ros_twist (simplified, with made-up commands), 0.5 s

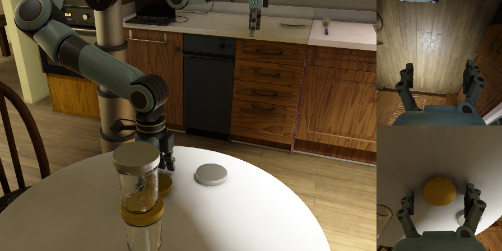R 336 -559 10, 2 0 -100, 17 99 0, 104. L 501 241 187, 0 0 -100, 0 100 0, 104. Camera 560 -1206 527, -19 86 -47, 98 22 1

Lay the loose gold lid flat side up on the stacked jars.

right_twist: {linear: {x: 0.001, y: 0.000, z: -0.001}, angular: {x: 0.00, y: 0.00, z: -0.02}}
right_gripper: {position: 0.069}
left_twist: {linear: {x: 0.000, y: 0.000, z: 0.000}, angular: {x: 0.00, y: 0.00, z: 0.00}}
left_gripper: {position: 0.104}
